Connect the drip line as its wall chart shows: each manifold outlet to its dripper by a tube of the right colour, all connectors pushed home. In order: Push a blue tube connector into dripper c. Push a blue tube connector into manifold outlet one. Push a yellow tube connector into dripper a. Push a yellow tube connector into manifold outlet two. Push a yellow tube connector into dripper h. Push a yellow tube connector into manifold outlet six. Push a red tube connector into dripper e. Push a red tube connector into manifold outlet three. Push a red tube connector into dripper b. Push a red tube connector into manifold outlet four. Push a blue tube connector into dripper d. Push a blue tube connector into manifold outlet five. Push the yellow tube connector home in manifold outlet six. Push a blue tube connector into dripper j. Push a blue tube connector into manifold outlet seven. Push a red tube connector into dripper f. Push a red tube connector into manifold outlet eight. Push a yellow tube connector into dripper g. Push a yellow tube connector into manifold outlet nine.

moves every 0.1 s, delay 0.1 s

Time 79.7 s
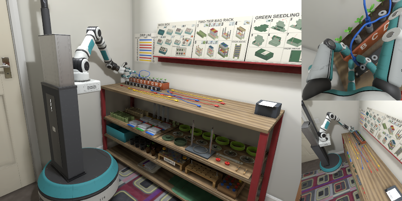C516 R445574763577547543463588470023t500481632i613463629m513515633r487515633l387463629e384474659

R496500495502500496500t500500501m486497492r512500495
R498500496501500497500r513500495
R500500498501500499500m485497492
hold
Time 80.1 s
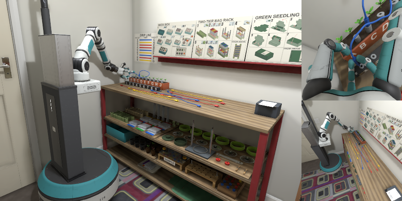C516 R444573761580541545469591472023t500481633i613463629m513515633r487515633l387463629e383475660

R501500498r513500494
Rt500500499m485497491r514500494
R500506497
R499514496m484497491
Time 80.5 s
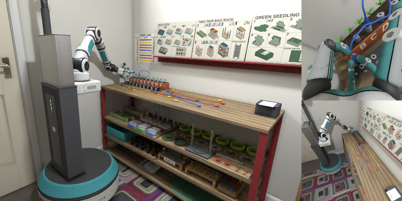C516 R444574761580541545468591473023t500481632i613463629m513515633r487515633l387463629e383475660

R499515497
R500509498
R500505498m484497490r515500493
R501504498
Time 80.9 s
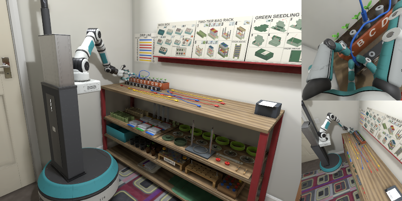C516 R444579761580541545469591473023t500481632i613463629m512515633r487515633l387463629e384477662

Rm483497490
R500503498t500500501r516501494
Rm483498491
hold
Rm482498491
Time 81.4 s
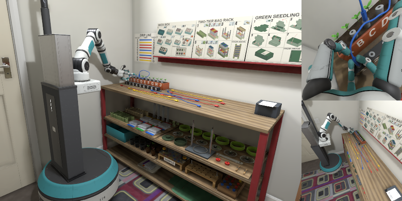C516 R444579761580541545469591473022t500481633i613463629m513515632r487514632l387463629e384478663

R499501498r517502494
R499499498
R500495498m482499491
R500491498m481498491
R500490498m481498490r518501493
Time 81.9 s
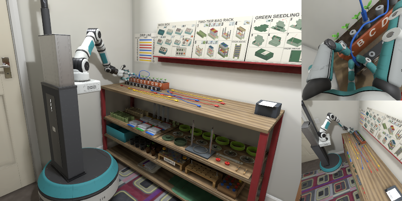C516 R444578761580541545469591473023t500481633i613463629m512515633r487515633l387463629e384477662

R500493498t500499500
R501496498
R501498498m481497489r519500492
hold
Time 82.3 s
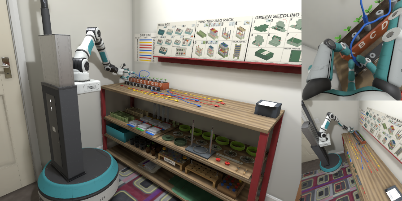C516 R444575761580541545468591473024t500481633i613463629m512516634r487516633l387463629e383475660

hold
R500501499m481497488r519500491
R501505500r520500491
R501510501m480497488
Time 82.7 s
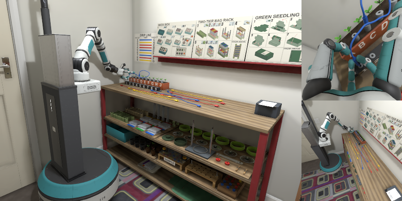C516 R444576761580541545468591473024t500481633i613463629m512516634r487516634l387463629e383476661

R501510501
R501507499m480496487r520499490
R501504498
R500503498
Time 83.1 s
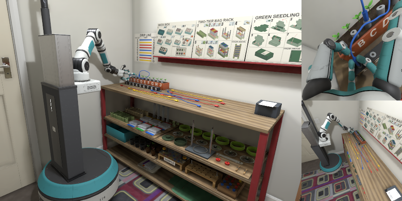C516 R444579762580541545469591473024t500481633i613463629m512516633r488516633l387463629e384478663

R500503498t500501500m479496487r520499490
hold
Rm479496487r521499490
Rm479496486
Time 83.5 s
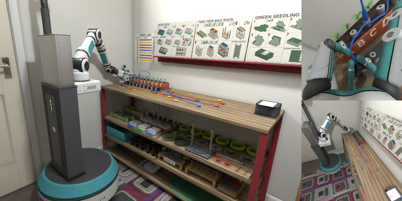C516 R444579762580541545469591473023t500481633i613463629m512516633r488516633l387463629e384478663

Rr521499489
R498501497499500501500t500500499
R496501496498500503500m478496486
R495501496498500504500
R496502496498500503500m478496486r522499489
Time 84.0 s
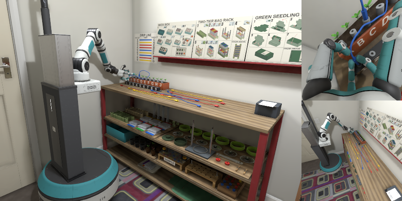C516 R443579761578544544466589471023t500481632i613463629m512516633r488515633l387463629e384477662

R496503495498500503500t500500501
R495503495497499504500
R495504496497499504500m477496486
R496504497498500504500
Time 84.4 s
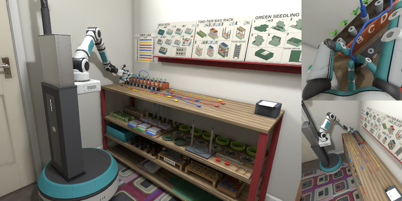C516 R442579760576549543462587468022t500481633i613463629m513515632r488514632l387463629e383476661

R498505498r522501490
R500506499499500501500m477498487r522502490
R502506500
R503506499m476499488
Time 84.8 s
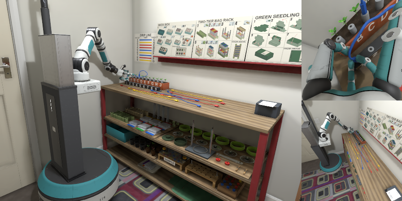C516 R441580761575551542460586468021t500481633i613463629m512513631r488514632l387463629e384476661

R503506497r523503490
R502505495m476500488
R500505496r523504490
Rm476501489
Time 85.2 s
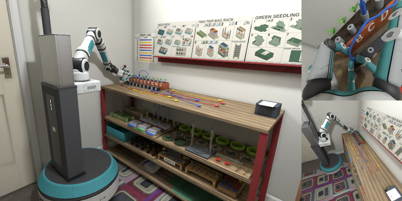C516 R442581761575551542460586468020t500481633i613463629m512513631r488513632l387463629e384476661

Rr524505491
R500505498m475502489
Rr524506491
Rr525506491
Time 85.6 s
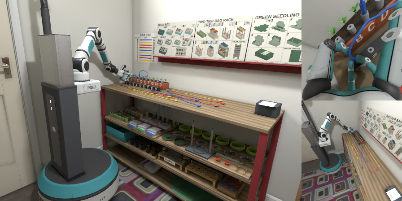C516 R442581761575551542460586468020t500481633i613463629m512513631r488513632l387463629e384476661

Rm475503490
Rt500498500m475504490r524508491
R500503497t500495500m477508491r522512492
R500501497t500492500m480512491r520516492
R500500498t500490500m483516492r518520492
R499500498t500492500m485516493r517519493
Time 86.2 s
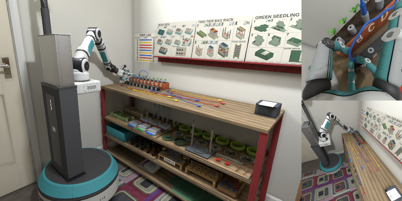C516 R442580761575551542460586468031t500475633i613463629m511519631r486519631l387463629e384476661

R498501497m486514494r516517494
Rm485512494r515514495
R497504495m485510495r516513495
Rm486509496r516512496
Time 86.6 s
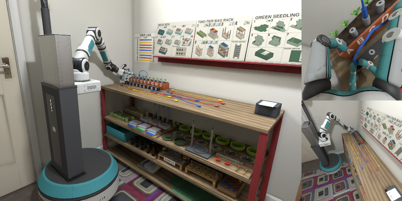C516 R443578761575550542460586468047t500469633i613463629m512529630r486528630l387463629e384475660

R497505495m487507497r516511497
R496505495m488506497r515510497
R496505495m488506498r514509498
R497505495m489505498
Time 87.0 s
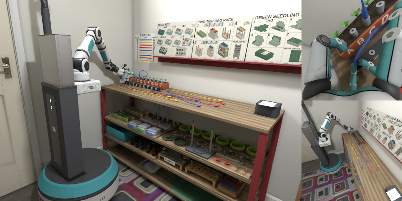C516 R443578761575550542460586468049t500468633i613463629m512530631r486530631l387463629e384475660

Rm490504498r513508498
Rm490503498r512507498
Rm491503498
Rm492502498r511507498
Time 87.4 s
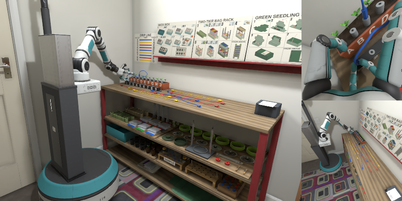C516 R443578761575550542460586468048t500469633i613463629m513530632r487529632l387463629e384475660

Rm493502499r510507499
Rm493501499r509506499
Rm494501499r508506499
Rm495501499r507506499
Rm495501499
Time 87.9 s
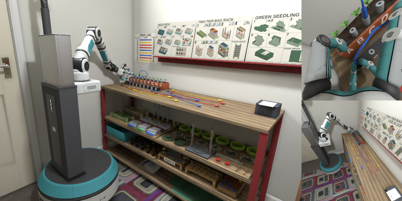C516 R442578761575551542460586468046t500468633i613463629m513528632r487528633l387463629e384475660

Rm496500499r506506499
Rm497500499r505505499
Rm498500499r504505499
Rr504505499
Rm499500500r503505499
Rm499500500r503504499
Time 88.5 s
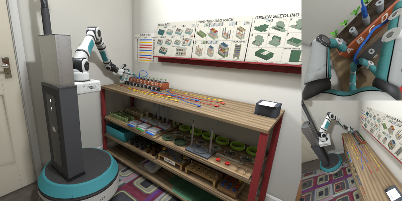C516 R442578761575551542460586468046t500468633i613463629m513528632r486528632l387463629e384475660

Rm501500500r502503499
Rm503498500r501501500
Rm505498500r499499500
Rr498499501
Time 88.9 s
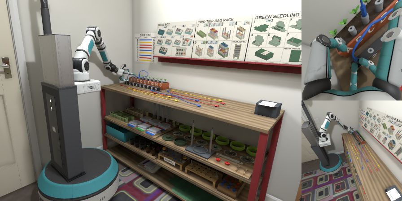C516 R442579760575551542460586467048t500468633i613463629m516526632r488531632l387463629e384475660

Rr497498501
Rr497498501
Rr496496500
hold
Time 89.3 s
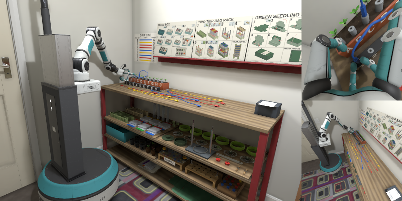C516 R442579760575551542460586467048t500468633i613463629m518526632r484529633l387463629e384475660

hold
R501498499501501501500r499499500
R502496499502501502500
R503494499502502503500
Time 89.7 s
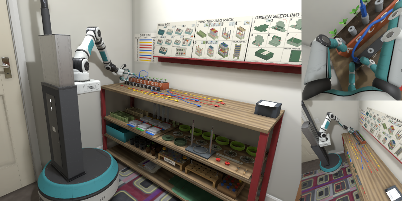C516 R442578761575552542459585468047t500468633i613463629m518526632r482526633l387463629e384474659

R504492499503503505500t500499500
R504493500503503504500t500503500m498497500r502497500
R502496499t500506500m498496500r503496500
R501499499501500501500t500509500m498496500r503496500
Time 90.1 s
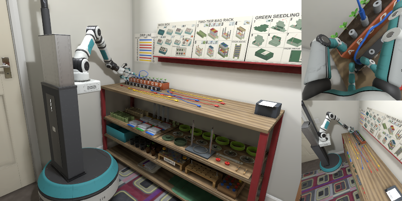C516 R444576761574554541453584473044t500470633i613463629m517524632r482524633l387463629e384473658

Rm497496500r503496500
R501501498m497496500r503496500
Rt500500499m500501500r500499500
R500502498t500505497i499501501m498497498r502497498l501501501
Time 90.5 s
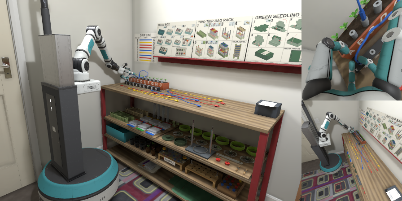C516 R444576761573554541453584473032t500477633i613463629m514520632r486520633l387463629e385473658

R499503497t500501500i500501500m499499500r501499500l500501500
R499506497t500503501i500500499m497496501r503496500l500500499
R499507498t500503502m496494501l499499499
R499507498m497496500r503496500
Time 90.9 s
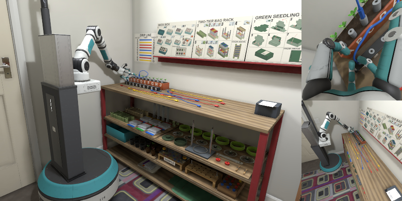C516 R443578761573554541453584473026t500480632i612464630m513518633r487517632l388464630e385474659

R499506498t500505500m497496500r503496500
R499508498i501500500m497498500
R499509498t500503498m497499499r503499499l501501501
R499510498t500508494i498501503m493496496r506496496l504501503
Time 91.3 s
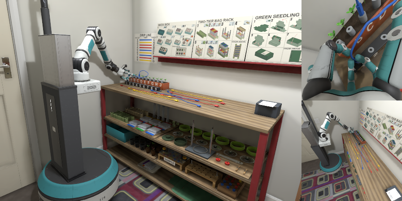C516 R443580761573554541453584474014t500486633i613463628m512509631r489510631l387463629e384475660

R499511498t500510492i494502505m492496495r508496495l506502506
R499511498t500507496i494502505m493499498r506499498l506502505
R500511498t500495505i502499497m499507506r501507506l497499497
R500512498t500493506i508497493m499510508r501509508
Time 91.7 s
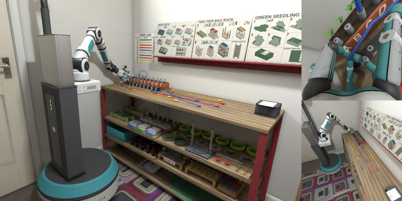C516 R442582760573554541453584474004t500491628i605466636m510503627r491504626l393465634e384476661

R500512498t500494505m499512508r501511509
R501510498t500497502m499513508r501512509
Rt500500499i503499497m498515509r501514509
Rt500502498m498516509r501516509
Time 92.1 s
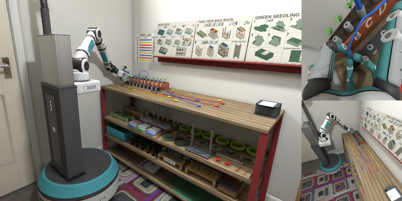C516 R442582761573554542453584474009t500484634i612463630m511503628r491504628l388463629e384476661

Rm498518509r501517509
Rm498519510r499517510
Rm498520510r499518510
Rm498521510r499519511
R502511498t500498500m499525510r497522511
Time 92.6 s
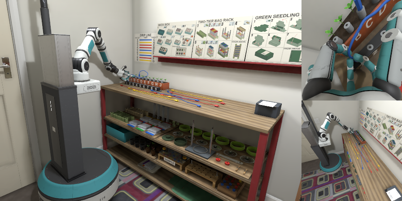C516 R442582760573554542453584474008t500486633i612463630m510505629r491506630l388463629e384476661

R502509498t500494500m501529509r495527510
R502507498t500489500m505533509r492531509
R501505498t500489500m507536507r491534506
R501498498t500491500m507528501r493527500
